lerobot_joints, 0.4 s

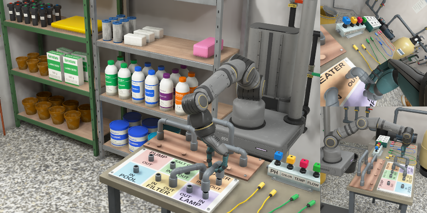R joints -14 49 -20 52 42 83 -95, 575 109 965, 0 -18 -98, 2 98 -18, 14, tips 13 25 104, 17 51 105, 4 51 105. Torso joints 513. Base. Camera 1722 659 1752, -76 -50 -42, -55 84 0
{"j1.pos": -13.7, "j2.pos": 48.7, "j3.pos": -20.1, "j4.pos": 52.0, "j5.pos": 42.3, "j6.pos": 82.9, "j7.pos": -95.2, "grip.pos": 17, "thumb_x.pos": 12.9, "thumb_y.pos": 25.0, "thumb_z.pos": 104.3, "index_x.pos": 17.1, "index_y.pos": 51.4, "index_z.pos": 104.8, "middle_x.pos": 3.6, "middle_y.pos": 51.4, "middle_z.pos": 105.0, "t1.pos": 513.1, "forward.pos": 0.0, "left.pos": 0.0, "turn_left.pos": 0.0}

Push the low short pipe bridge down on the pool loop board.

{"j1.pos": -13.6, "j2.pos": 49.0, "j3.pos": -20.0, "j4.pos": 52.2, "j5.pos": 42.2, "j6.pos": 82.7, "j7.pos": -95.8, "grip.pos": 1, "thumb_x.pos": 14.9, "thumb_y.pos": 41.2, "thumb_z.pos": 99.2, "index_x.pos": 16.8, "index_y.pos": 40.8, "index_z.pos": 101.0, "middle_x.pos": 3.9, "middle_y.pos": 45.1, "middle_z.pos": 103.1, "t1.pos": 513.1, "forward.pos": 0.0, "left.pos": 0.1, "turn_left.pos": 0.0}
